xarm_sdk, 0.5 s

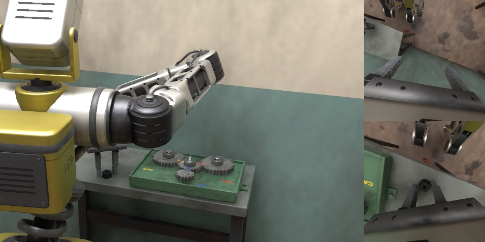R 308 -54 818, 0 0 -100, -44 90 0, 35. L 328 321 1156, 0 0 -100, 0 100 0, 110. Base. Camera -748 -353 1385, 93 8 -35, 10 -99 4
right.set_servo_cartesian([307.9, -54.1, 817.6, 179.9, 0.0, -154.1])
right.set_gripper_position(270)
left.set_servo_cartesian([328.2, 321.2, 1155.7, -180.0, 0.0, 180.0])
left.set_gripper_position(850)
base.move(0.0, 0.0, 0.0)

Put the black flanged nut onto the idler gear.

right.set_servo_cartesian([308.0, -54.1, 829.5, 179.9, 0.0, -153.6])
right.set_gripper_position(97)
base.move(-0.1, 0.0, 0.0)
